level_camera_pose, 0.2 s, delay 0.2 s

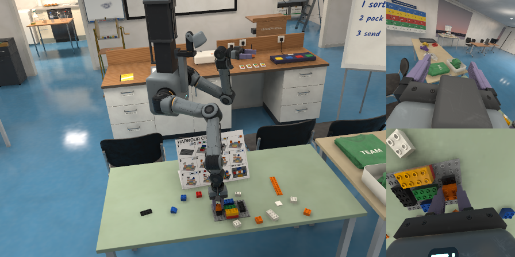R 61 1209 1261, 0 100 0, -99 0 -12, 30. L 329 593 1918, 91 -2 -42, -42 -3 -91, 94. Base. Camera 2014, -3 50 87, 100 6 0
R515802565500600500401500488030 L582648730591498458458497409094 B500500500

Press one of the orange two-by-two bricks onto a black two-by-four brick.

R515802565500600500401500488045
